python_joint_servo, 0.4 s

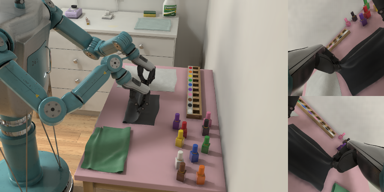R joints 60 16 -46 97 16 -90 46, 614 -97 828, 5 0 -100, 100 1 5, 0, tips 15 36 123, 21 46 124, 5 44 124. L joints 57 15 -41 99 14 -92 42, 612 107 828, 5 0 -100, -100 -1 -5, 0, tips 15 -39 125, 22 -50 126, 3 -46 125. Torso joints 200. Base. Camera 756 -1247 1560, -10 86 -51, 99 13 3
right.servo_j([1.047, 0.288, -0.801, 1.700, 0.287, -1.577, 0.795])
right.gripper.move(0.000)
right.move_thumb(0.015, 0.036, 0.123)
right.move_index(0.021, 0.046, 0.124)
right.move_middle(0.005, 0.044, 0.124)
left.servo_j([0.992, 0.267, -0.718, 1.722, 0.240, -1.600, 0.733])
left.gripper.move(0.000)
left.move_thumb(0.015, -0.039, 0.125)
left.move_index(0.022, -0.050, 0.126)
left.move_middle(0.003, -0.046, 0.125)
torso.move(0.200)
base.move(0.000, 0.000, 0.000)

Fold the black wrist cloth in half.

right.servo_j([1.136, 0.203, -0.777, 1.401, 0.393, -1.532, 0.692])
right.move_thumb(0.020, 0.069, 0.105)
right.move_index(0.017, 0.023, 0.111)
right.move_middle(0.006, 0.033, 0.117)
left.servo_j([1.089, 0.190, -0.694, 1.426, 0.341, -1.564, 0.639])
left.move_thumb(0.021, -0.079, 0.102)
left.move_index(0.017, -0.021, 0.110)
left.move_middle(0.006, -0.033, 0.117)
